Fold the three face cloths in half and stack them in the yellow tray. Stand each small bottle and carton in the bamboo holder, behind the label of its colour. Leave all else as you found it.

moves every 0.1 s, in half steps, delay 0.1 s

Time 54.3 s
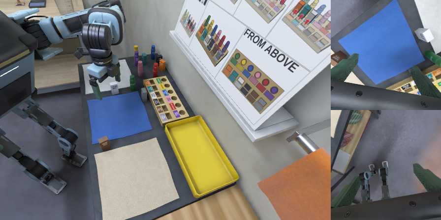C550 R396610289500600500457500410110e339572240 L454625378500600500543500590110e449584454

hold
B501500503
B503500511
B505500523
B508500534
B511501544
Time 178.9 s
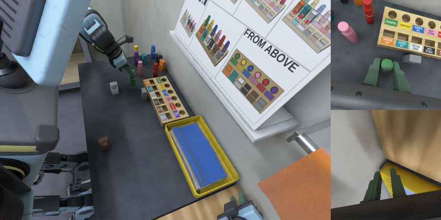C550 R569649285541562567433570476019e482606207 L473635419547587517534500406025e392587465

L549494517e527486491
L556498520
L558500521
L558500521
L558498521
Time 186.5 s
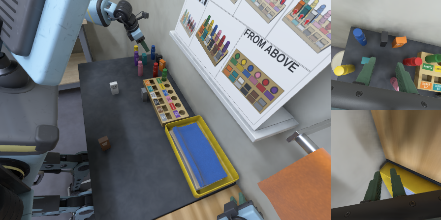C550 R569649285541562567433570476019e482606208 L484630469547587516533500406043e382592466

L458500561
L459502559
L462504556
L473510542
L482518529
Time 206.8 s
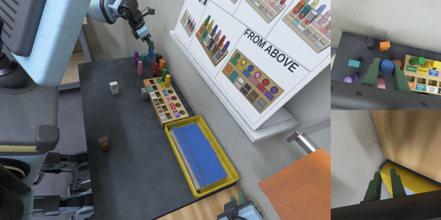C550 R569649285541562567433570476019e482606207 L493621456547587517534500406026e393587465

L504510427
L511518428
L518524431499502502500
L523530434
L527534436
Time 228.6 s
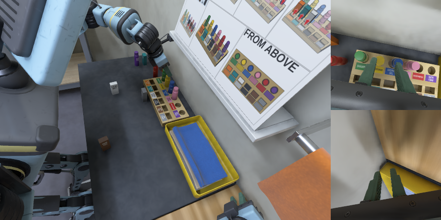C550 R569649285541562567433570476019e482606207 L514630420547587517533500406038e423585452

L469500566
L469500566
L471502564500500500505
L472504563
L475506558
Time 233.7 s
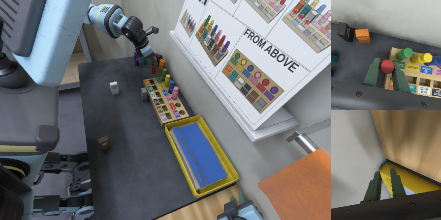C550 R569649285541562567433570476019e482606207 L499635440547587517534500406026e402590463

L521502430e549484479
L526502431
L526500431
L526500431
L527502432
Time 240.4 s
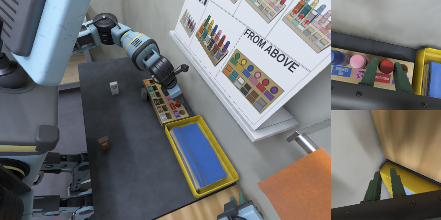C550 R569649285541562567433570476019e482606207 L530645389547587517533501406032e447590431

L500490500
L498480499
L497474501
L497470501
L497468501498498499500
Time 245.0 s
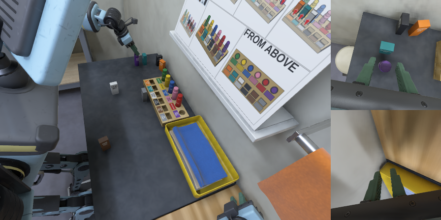C550 R569649285541562567433570476019e482606207 L471641474547587517534500406043e368599466

L500528500
L500520500
L500512500
L500506500
hold
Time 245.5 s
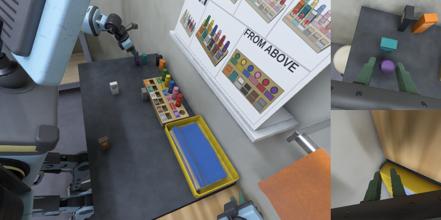C550 R569649285541562567433570476019e482606207 L471647474547587517534500406043e368600466

hold
L500500500500500500496
hold
L500500500500500500496
L500500500500500500496
L500500500500500500496
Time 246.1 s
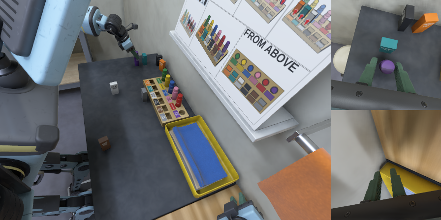C550 R569649285541562567433570476019e482606207 L471647474547587517534500406037e368600466

L500500500500500500496
L500500500500500500496
L500500500500500500496
L500500500500500500496
L500500500500500500496
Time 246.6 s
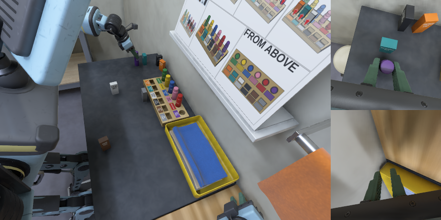C550 R569649285541562567433570476019e482606207 L471647474547587517534500406027e368600466

hold
L500500500500500500496
L500500500500500500505
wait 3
L500494500
L500484500
L500472500
L500462500
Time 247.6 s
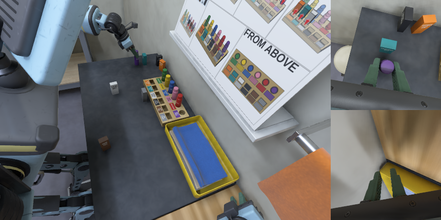C550 R569649285541562567433570476019e482606207 L471645474547587517534500406026e368600466

L500458496
L505460489
Re500502500 L515470474e516484501
L523482457
L529492445
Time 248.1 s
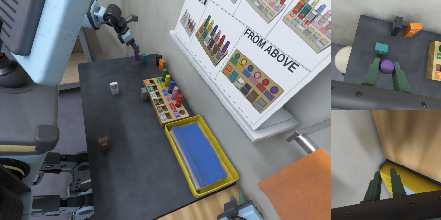C550 R569649285541562567433570476019e482606207 L473635470547587517534500406026e370598467

L531500437500502500500
L534500432
L534500432
L534500432e555484495
L533500433e556482494
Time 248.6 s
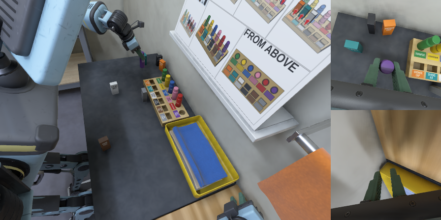C550 R569649285541562567433570476019e482606208 L482635452547586517533500406026e382595467

L534500432e558484492
L534502432500500500500e562484488
L533502433
L533500433
L534500432
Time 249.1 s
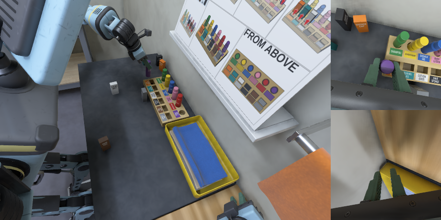C550 R569649285541562567433570476019e482606208 L492635433547586517533500406026e398590464

L534500432
L533500433
L533500433e564482467
L536500433
L535500435500500500500
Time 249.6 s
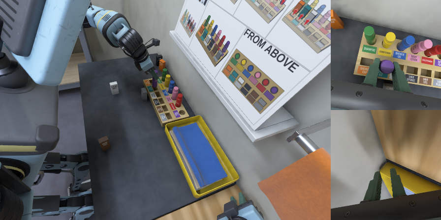C550 R569649285541562567433570476019e482606208 L502635414547586517533500406026e416587457

L533500433
L534500432
L534500432
L535500435e554488449
L534500436
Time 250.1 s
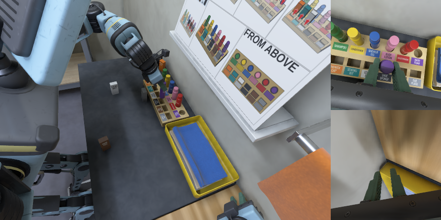C550 R570649285541562567433570476019e482606207 L511635395547587517533500406026e432586445

L534500436
L535502442
L535504449
L533504457
L528502463
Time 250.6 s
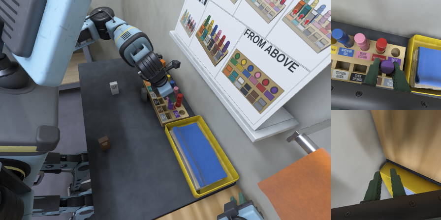C550 R570649285541562567433570476019e482606207 L521636379547587517533500406026e445585431

L522502474
L515502484
L507500493
hold
hold
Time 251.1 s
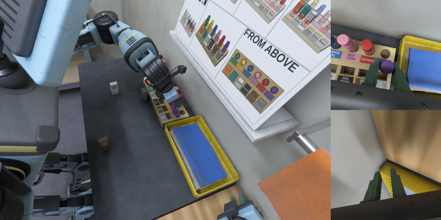C550 R569649285541562567433570476019e482606207 L525636374547587517533500406026e450586425

hold
L503500502
L508500503502500501500
L511502502
L512502503
L511500505
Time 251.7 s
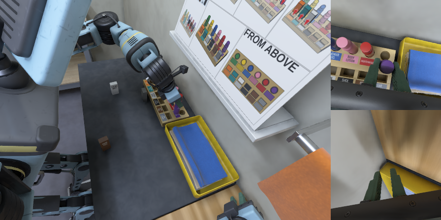C550 R569649285541562567433570476019e482606207 L527637375547587517533501406026e450586424

L509500504
L509500504
L511500502
L512500503
L511500505
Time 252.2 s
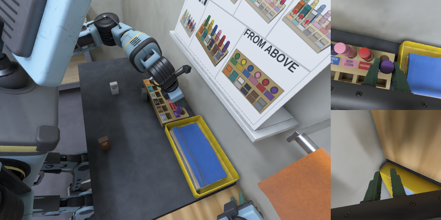C550 R569649285541562567433570476019e482606207 L530637376547587517533501406026e451587423

L509500504
L511500502
L512500503
L512502503
L509504504
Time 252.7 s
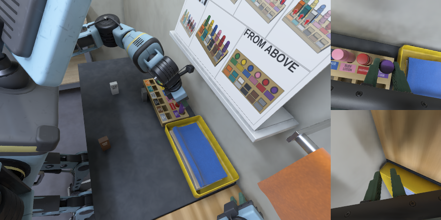C550 R569649285541562567433570476019e482606207 L533637377547587517533501406026e452588422

L506506502
L503508502
L502510501
L500512500
L500512500
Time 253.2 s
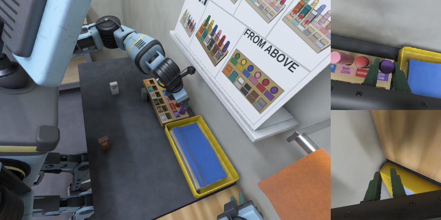C550 R569649285541562567433570476019e482606207 L534639377547587517533501406026e452589421

L500510500
L500510500e502496497
L500510500
L500508500
L499512502
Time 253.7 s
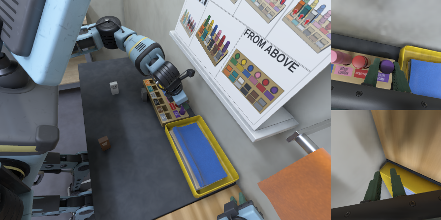C550 R569649285541562567433570476019e482606207 L534642377547587517533501406026e452589421

L499510502
L500508500
L500508500
hold
L500504500
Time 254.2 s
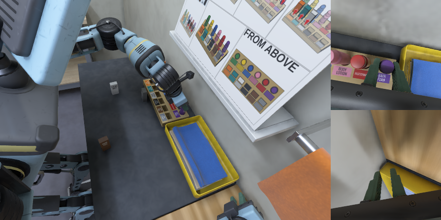C550 R569649285541562567433570476019e482606207 L534645377547587517533501406026e452591421

L500504500
L498504499
L498504499
L500504500
L500506500
L500500500
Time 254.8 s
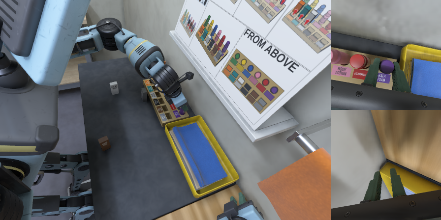C550 R569649285541562567433570476019e482606207 L534645377547587517533501406026e452591421

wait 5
L500500500500500500510
L500500500500500500506
hold
hold
hold
hold
L500496500
L500490500
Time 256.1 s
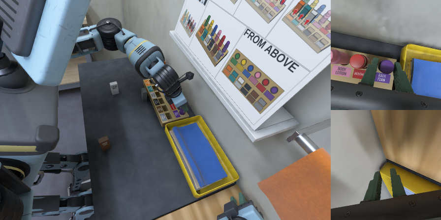C550 R569649285541562567433570476019e482606207 L534645377547587517533501406032e452591421

L500482500
L498476499
L498470499
L497466501500498500500
L494464501
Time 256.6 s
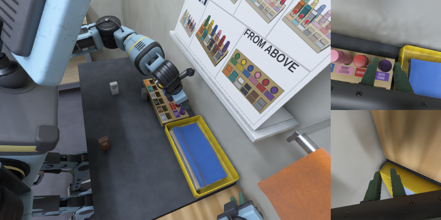C550 R569649285541562567433570476019e482606207 L534640377547587517533501406032e452589421

L491466503
L487468516
L483474530500498500500
L481484547500494500500
L482494562500492500504
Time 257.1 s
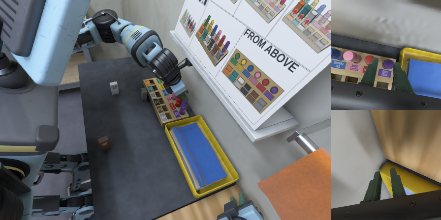C550 R569649285541562567433570476019e482606207 L531631380547587518535500406032e449584425

L482500572500490500500
L481502574500492500500
L480500572500492500500e466498542
L480500572500490500500e465498539
L480500572500490500500e463498538
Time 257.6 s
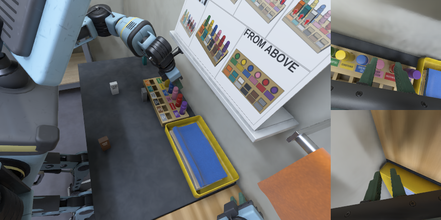C550 R569649285541562567433570476019e482606207 L525630399546586521542500409036e441584437

L481502574499492502500
L482502572499492502500
L482502572500492500505
L480500572502492501500
L480500572502492501500
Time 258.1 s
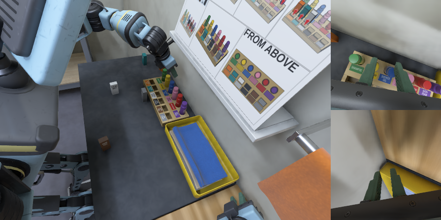C550 R569649285541562567433570476019e482606207 L520631420543587525549500413041e430585447

L481500574500490500500
L482502572500490500500
L482502572500492500500e464500522
L481500574500492500500
L480498572501492498500
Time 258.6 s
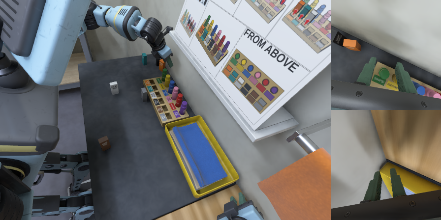C550 R569649285541562567433570476019e482606207 L515631440541587528556500417041e421587454

L481502571500490500504
L482502569500492500500
L484506566500492500500
L489514550
L494524534500496500500
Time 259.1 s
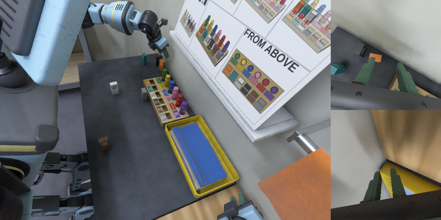C550 R569649285541562567433570476019e482606208 L510631459539587531563500422045e413589459

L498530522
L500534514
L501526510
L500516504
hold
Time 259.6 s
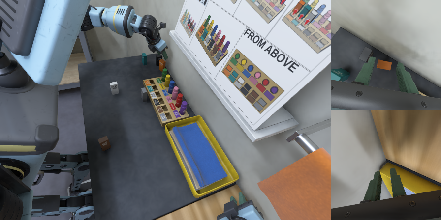C550 R569649285541562567433570476019e482606208 L509639466538587532564500423045e411593460

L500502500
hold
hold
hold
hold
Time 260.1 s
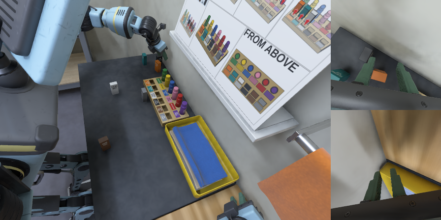C550 R569649285541562567433570476019e482606208 L509640466538587532564500423045e411593460

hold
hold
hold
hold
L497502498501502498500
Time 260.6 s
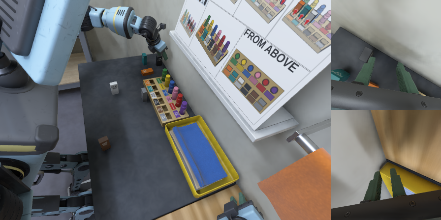C550 R569649285541562567433570476019e482606208 L509640466538587532564500423045e411593460

L490506494503504495500
L480510490505506492500e470502514
L471514486506508490500e457502515
L464518482508510488500
L461520480509514487500
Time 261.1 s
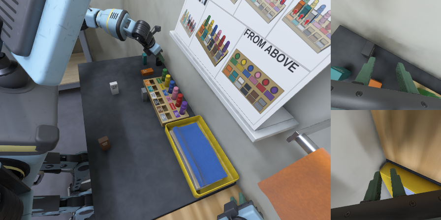C550 R569649285541562567433570476019e482606208 L504642463546582534560500420045e405594462

L457522477510514485500
L457520477510514485503
L457520477507514485500
L459518478507512485500
L464518479509512487500
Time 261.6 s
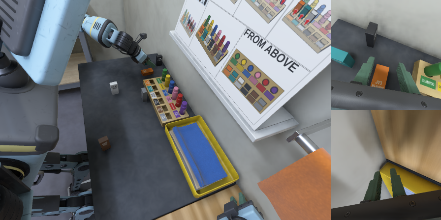C550 R569649285541562567433570476019e482606208 L493648458561571534549500413048e389599466

L469516482508510488500
L477512488505506492500
L487506494503504495500
L495502497
hold
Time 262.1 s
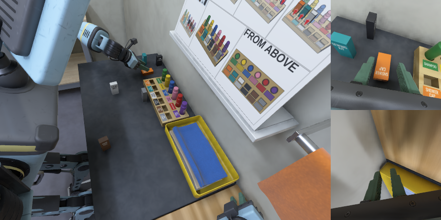C550 R569649285541562567433570476019e482606208 L486651454569564534543501410048e379602467

L500500500
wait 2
L500502500
L499506502
L501512503
L500514504
L501516503498498499500
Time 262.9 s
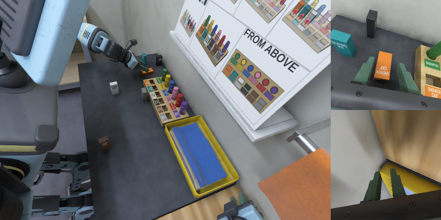C550 R569649285541562567433570476019e482606208 L486652455569564534543501410048e379603467

L499518502
L499518502
L499518502
L500518500
L500516500
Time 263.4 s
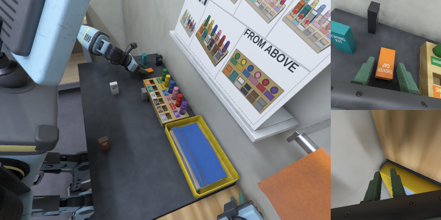C550 R569649285541562567433570476019e482606208 L486657455569564534544500410048e379604467

L500512500499500502500
L500506500e504494500
hold
L501500498
hold
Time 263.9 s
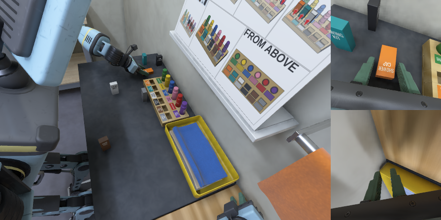C550 R570649285541562567433570476019e482606207 L486659455569565534544500410048e380604467

L500500500500500500496
hold
L500500500500500500496
hold
L500500500500500500496
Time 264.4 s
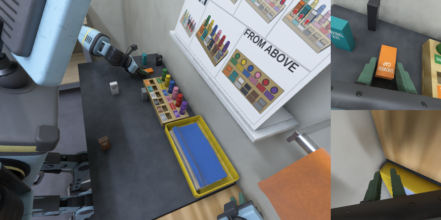C550 R569649285541562567433570476019e482606207 L486659455569565534544500410040e380604467

hold
L500500500500500500496
hold
L500500500500500500496
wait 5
L500496500
L500490500
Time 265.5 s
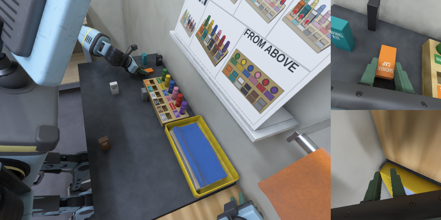C550 R569649285541562567433570476019e482606207 L486659455569565534544500410033e380604467

L498482499
L498474499502502501500
L497472498506506502500
L495472497509510504500
L494474494515516507500
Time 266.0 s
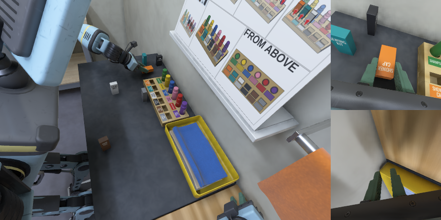C550 R569649285541562567433570476019e482606207 L486654455569564533542502409033e378603467

L495474492520520510500
L494474491523522512500
L494476491522522514500
L494476491523524512500
L494476491523524512500
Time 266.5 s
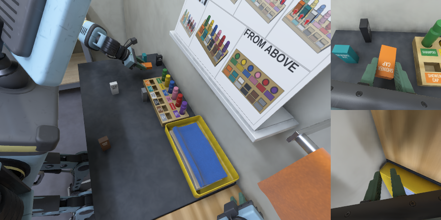C550 R569649285541562567433570476019e482606207 L484647453568566533524522405033e377601467

L494480491521522511500
L497484491521524511500
L498490492523524512500e502488501
L498494492523524512500e506488502
L501496491521524511500
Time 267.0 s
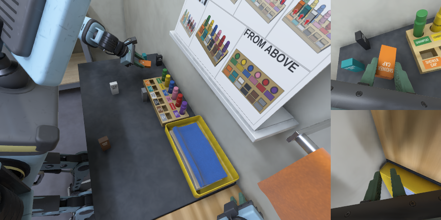C550 R569649285541562567433570476019e482606207 L483642450568567531498544410033e376599467

L501498491521524511500
L501494491521524511500
L499496490521526511500
L499496490521526511500
L501496491521524511500
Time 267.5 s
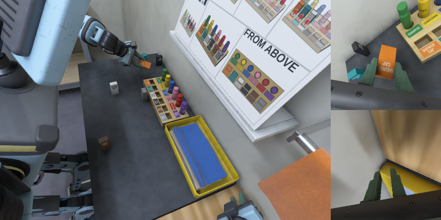C550 R569649285541562567433570476019e482606207 L483641448567568530472560425033e377597467

L501496491521524511500
L499498490521524511500
L499498490521524511500
L500496493522524510500
L500496493522524510500e507488497
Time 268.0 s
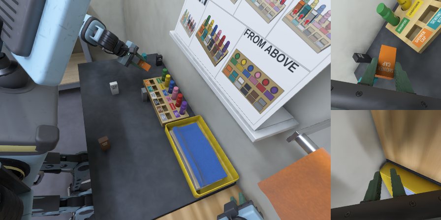C550 R569649285541562567433570476019e482606207 L483640445566570528450569447033e379596467

L501496491523524512500
L502496489521524511500
L502500489521526511500
L504500491521526511500
L505500489521526511500
